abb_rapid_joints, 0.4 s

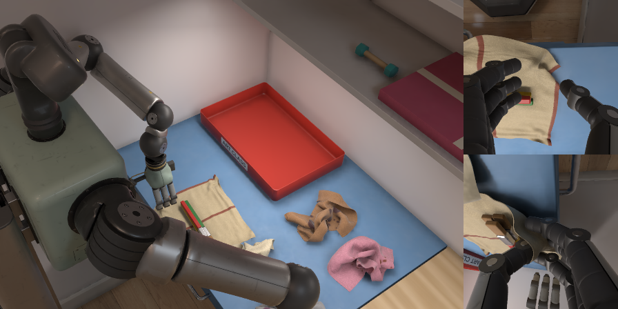R joints 59 36 -124 115 -2 -36 -46, 331 6 32, 24 53 -81, -97 14 -20, 0, tips 0 -4 142, 23 -8 143, 0 9 150, -23 -7 143. L joints 64 46 -101 118 -71 -30 60, 351 198 67, 0 0 -100, 15 99 0, 45, tips 0 32 145, 23 -31 146, 0 -31 147, -23 -31 147. Torso joints 871. Base. Camera -92 -763 1349, 41 55 -73, 81 -59 1
T_ROB_R: MoveAbsJ [59.0,35.7,-124.1,114.9,-1.7,-36.3,-46.0], vmax, fine, tool0;
T_ROB_R: g_MoveTo 0.0;
T_ROB_R: Set_thumb [0.0,-3.5,142.3];
T_ROB_R: Set_index [23.0,-7.9,143.1];
T_ROB_R: Set_middle [0.0,9.4,150.4];
T_ROB_R: Set_ring [-23.0,-6.7,142.9];
T_ROB_L: MoveAbsJ [64.0,45.8,-101.3,117.8,-71.0,-30.0,60.4], vmax, fine, tool0;
T_ROB_L: g_MoveTo 45.4;
T_ROB_L: Set_thumb [0.0,32.3,144.6];
T_ROB_L: Set_index [23.0,-30.7,146.4];
T_ROB_L: Set_middle [0.0,-30.8,146.5];
T_ROB_L: Set_ring [-23.0,-31.0,146.8];
Set_torso [871.1];
Set_base [0.0,0.0,0.0];

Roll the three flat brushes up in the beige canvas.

T_ROB_R: Set_thumb [0.0,6.6,137.2];
T_ROB_R: Set_index [23.0,-8.0,143.1];
T_ROB_R: Set_middle [0.0,-8.4,142.6];
T_ROB_R: Set_ring [-23.0,-7.0,142.7];
T_ROB_L: MoveAbsJ [63.1,45.7,-101.4,117.0,-70.2,-30.6,61.1], vmax, fine, tool0;
T_ROB_L: g_MoveTo 42.4;
T_ROB_L: Set_thumb [0.0,31.3,144.6];
T_ROB_L: Set_index [23.0,-29.7,146.4];
T_ROB_L: Set_middle [0.0,-29.8,146.5];
T_ROB_L: Set_ring [-23.0,-30.0,146.8];
